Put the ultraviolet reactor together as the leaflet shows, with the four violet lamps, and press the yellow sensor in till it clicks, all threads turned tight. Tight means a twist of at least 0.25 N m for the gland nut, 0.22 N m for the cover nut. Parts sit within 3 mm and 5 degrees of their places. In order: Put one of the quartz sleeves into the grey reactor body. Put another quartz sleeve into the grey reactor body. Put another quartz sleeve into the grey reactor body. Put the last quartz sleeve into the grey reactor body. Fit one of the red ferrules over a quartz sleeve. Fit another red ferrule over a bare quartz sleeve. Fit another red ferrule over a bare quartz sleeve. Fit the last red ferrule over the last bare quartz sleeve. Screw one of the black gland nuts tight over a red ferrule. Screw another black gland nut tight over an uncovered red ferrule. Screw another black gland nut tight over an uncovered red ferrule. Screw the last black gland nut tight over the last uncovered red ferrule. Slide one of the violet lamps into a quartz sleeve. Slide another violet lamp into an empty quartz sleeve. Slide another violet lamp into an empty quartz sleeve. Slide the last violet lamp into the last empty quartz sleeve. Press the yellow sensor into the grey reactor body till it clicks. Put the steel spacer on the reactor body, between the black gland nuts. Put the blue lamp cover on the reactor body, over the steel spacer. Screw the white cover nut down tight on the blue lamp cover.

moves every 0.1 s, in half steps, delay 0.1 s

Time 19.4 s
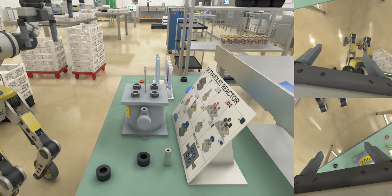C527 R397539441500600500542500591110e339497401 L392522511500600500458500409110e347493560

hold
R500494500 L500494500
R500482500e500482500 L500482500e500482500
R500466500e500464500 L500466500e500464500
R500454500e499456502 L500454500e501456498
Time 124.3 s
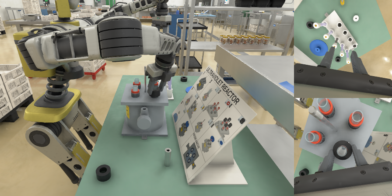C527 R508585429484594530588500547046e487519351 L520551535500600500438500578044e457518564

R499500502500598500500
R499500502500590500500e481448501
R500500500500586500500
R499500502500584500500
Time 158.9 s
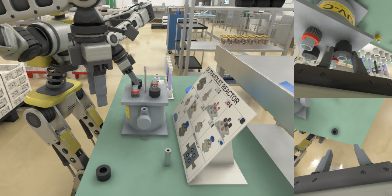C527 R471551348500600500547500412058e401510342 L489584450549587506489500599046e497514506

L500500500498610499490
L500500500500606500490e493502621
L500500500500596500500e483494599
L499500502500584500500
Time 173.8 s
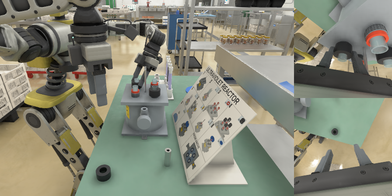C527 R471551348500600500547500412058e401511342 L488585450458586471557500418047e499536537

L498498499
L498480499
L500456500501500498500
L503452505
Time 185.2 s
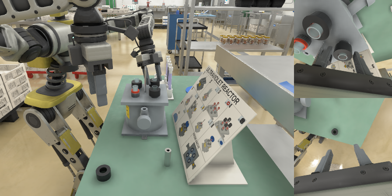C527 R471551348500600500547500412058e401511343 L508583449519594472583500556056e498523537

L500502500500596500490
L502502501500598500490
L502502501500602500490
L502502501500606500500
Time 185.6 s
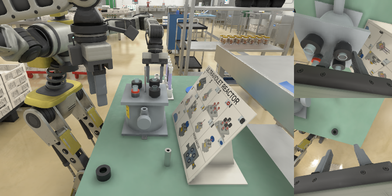C527 R471551348500600500547500412058e401511342 L508583449495594466599500486047e498528539

L502502501500610500500
L502502501500614500500
L502502501501614498500
L502502501501614498500
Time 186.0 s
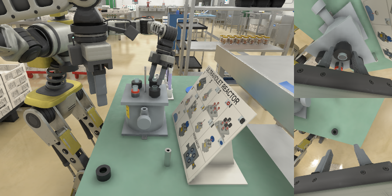C527 R471551348500600500547500412058e401511343 L508583449471594481556500417047e501533528

L502502501501616498500
L502502501501616498500
L502502501501616498500e493482433
L502502501500608500500
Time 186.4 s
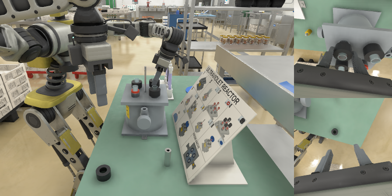C527 R471551348500600500547500412058e401511343 L508583449467594510472500404047e501533512

L502502501500568500500
hold
hold
hold
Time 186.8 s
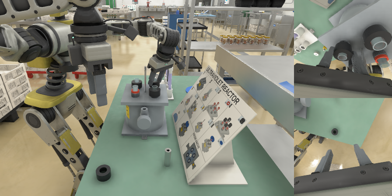C527 R471551348500600500547500412058e401511343 L508583450476594525428500431047e500531505

L502500501499452498510
L502500501499402498500
L500500500500384500500e508500559
L498500499499384502500
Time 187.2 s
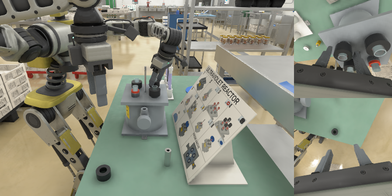C527 R472551348500600500547500412058e401511343 L508583450470594514457500410057e500532510

L500500500500384500500
L500500500500384500500
L500500500500384500500
L500500500500386500500
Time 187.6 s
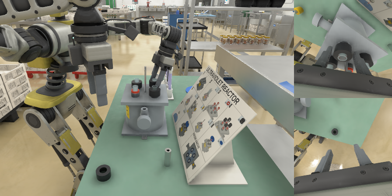C527 R472551348500600500547500412058e401511343 L508584450470594486543500410057e501532525

L500500500499390502500e488478555
L500498500498396501500
L500498500500400500500e490466526
L500500500500402500500
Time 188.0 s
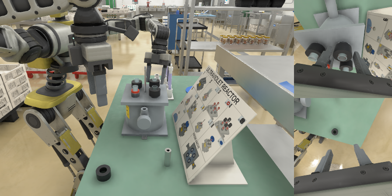C527 R471551348500600500547500412058e401511343 L508584450491594467596500471057e498528538

L501500498500402500500
L500500500499402502500
L500500500499408502500e501470469
L500500500500440500500
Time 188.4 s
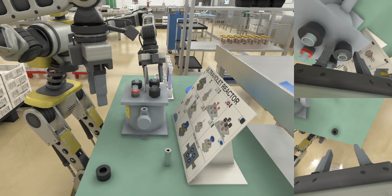C527 R471551348500600500547500412058e401511342 L508583449515594469590500544057e497521538

L500500500500478500500
hold
hold
L501500498500540500460
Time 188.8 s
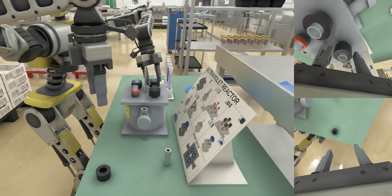C527 R472551348500600500547500412058e401511343 L508584450523594474575500566057e498518534

L500500500500582500460
L501500502500596500460
L500500500500596500490
L502500501500598500490
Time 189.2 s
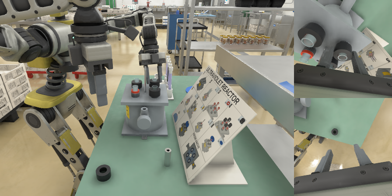C527 R472551348500600500547500412058e401511343 L508584449508594467597500523046e497522539

L502500501500602500490
L501500502500604500500
L502500501500608500500
L502500501500614500500
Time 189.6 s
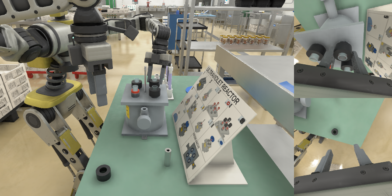C527 R471551348500600500547500412058e401511343 L508584449483594471586500449046e499529535

L502500501500616500500
L502500501501616498500
L502502501501616498500
L502502501501616498500
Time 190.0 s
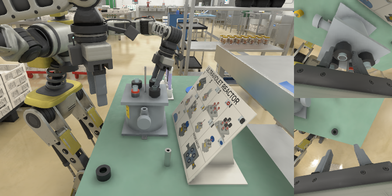C527 R471551348500600500547500412058e401511343 L508584449466594495516500401046e501532520

L502502501500616500500
L502500501500608500500e491488452
L502500501500566500500
L502500501500524500500
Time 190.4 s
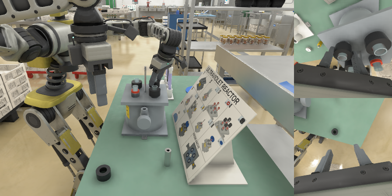C527 R471551348500600500547500412058e401510342 L508584450472594520443500418046e500531506

hold
hold
L502500501498450499511
L502500501498400499500
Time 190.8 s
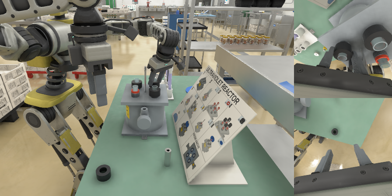C527 R471551348500600500547500412058e401510342 L508584450476594525427500431046e500530505

L500500500500384500500
L498500499500384500500e505498566
L499500498500384500500
L500500500499384502500
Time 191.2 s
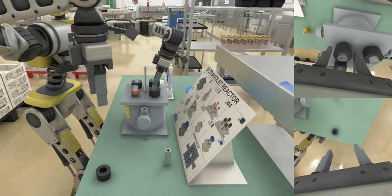C527 R472551348500600500547500412058e401511342 L508584450466594504489500401057e501531517

L500498500499384502500
L500498500500384500500
L500500500500390500500
L500500500499396502500e488466540
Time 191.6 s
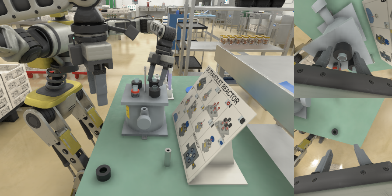C527 R472551348500600500547500412058e401511343 L508584449479594474577500437057e500530533

L500500500499400502500
L500500500500402500500
L500500500500404500500
L500498500500404500500
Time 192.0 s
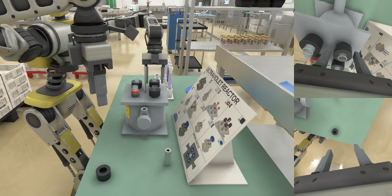C527 R471551348500600500547500412058e401511342 L508584449503594466600500509057e497523539

L500500500499406502500e501468469
L500500500499438502500
L502500501500478500500
hold
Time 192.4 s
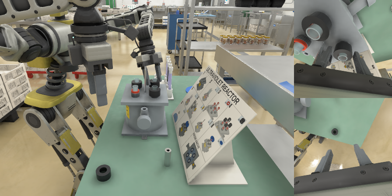C527 R471551348500600500547500412058e401511343 L508584449522594473578500563057e497517534

hold
L500500500500540500460
L500500500500582500460
L500500500500594500460
